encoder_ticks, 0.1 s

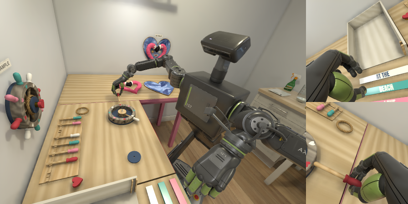R joints 83 121 -98 108 97 -38 4, 280 -569 66, 5 18 -98, 95 -32 -1, 13, tips 15 33 125, 24 60 126, 6 61 125, -10 42 56, -22 42 51. L joints 110 70 -85 132 78 -85 62, 402 247 233, 0 0 -100, -100 0 0, 28, tips 15 -25 124, 23 -69 125, 6 -68 125, -10 -40 66, -21 -39 60. Torso joints 376. Base. Camera 670 312 609, -56 -65 -52, -80 57 15
2988,3424,937,3279,3157,1612,2099,13,15,33,125,24,60,126,6,61,125,-10,42,56,-22,42,51,3294,2849,1078,3551,2932,1079,2754,28,15,-25,124,23,-69,125,6,-68,125,-10,-40,66,-21,-39,60,376,0,0,2048

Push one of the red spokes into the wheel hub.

2984,3427,927,3264,3207,1621,2019,0,17,51,119,22,50,123,6,54,122,-10,42,56,-21,41,51,3297,2849,1080,3549,2935,1077,2752,28,15,-26,124,24,-69,125,6,-68,125,-10,-40,66,-21,-39,60,373,0,0,2048
